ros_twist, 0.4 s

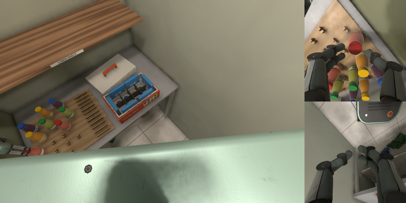R 183 -237 837, 15 0 -99, -1 100 0, 12, tips 0 -15 146, 12 14 147, -12 14 147. L 253 680 932, -2 -5 -100, 22 97 -5, 45, tips 0 31 146, 12 -30 147, -12 -30 146. Base. Camera 112 -4 1668, 44 -4 -90, -10 -100 0

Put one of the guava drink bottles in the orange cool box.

right_twist: {linear: {x: 0.000, y: 0.000, z: 0.000}, angular: {x: 0.00, y: 0.00, z: 0.00}}
right_gripper: {position: 0.012}
right_thumb: {thumb_x: 0.000, thumb_y: 0.000, thumb_z: 0.000}
right_index: {index_x: 0.000, index_y: 0.000, index_z: 0.000}
right_middle: {middle_x: 0.000, middle_y: 0.000, middle_z: 0.000}
left_twist: {linear: {x: -0.001, y: 0.001, z: -0.058}, angular: {x: 0.00, y: 0.00, z: 0.00}}
left_gripper: {position: 0.043}
left_thumb: {thumb_x: 0.000, thumb_y: 0.000, thumb_z: 0.000}
left_index: {index_x: 0.000, index_y: 0.000, index_z: 0.000}
left_middle: {middle_x: 0.000, middle_y: 0.000, middle_z: 0.000}
cmd_vel: {linear: {x: 0.000, y: 0.000}, angular: {z: 0.000}}
